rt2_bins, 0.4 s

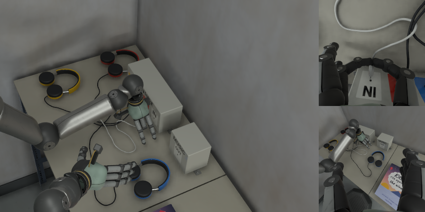R 467 18 1259, 44 72 -54, 84 -54 -2, 126, tips 0 -75 145, 23 74 147, 0 74 147, -23 74 147. L 609 429 889, 14 -3 -99, -35 93 -8, 0, tips 0 10 129, 23 -77 145, 0 -6 132, -23 -77 145. Base. Camera 458 -733 2374, 12 64 -76, 99 -11 6

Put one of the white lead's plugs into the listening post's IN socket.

0 128 128 128 128 128 128 0 128 128 128 128 128 128 128 128 128 128 128 128 137 131 124 128 128 128 255 128 128 128 128 128 128 128 128 128 128 128 128 128 128 128
